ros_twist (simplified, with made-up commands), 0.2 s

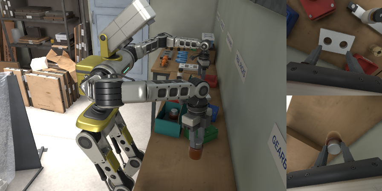R 489 -295 194, 12 -8 -99, 55 83 0, 36. L 473 445 146, 0 0 -100, -32 95 0, 68. Base. Camera 465 -952 718, -23 85 -47, 96 27 1

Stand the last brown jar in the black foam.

right_twist: {linear: {x: -0.197, y: 0.186, z: 0.003}, angular: {x: 0.00, y: 0.01, z: 0.14}}
right_gripper: {position: 0.000}
left_twist: {linear: {x: 0.034, y: 0.053, z: -0.215}, angular: {x: 0.00, y: 0.00, z: 0.00}}
left_gripper: {position: 0.068}
cmd_vel: {linear: {x: 0.000, y: 0.000}, angular: {z: 0.00}}
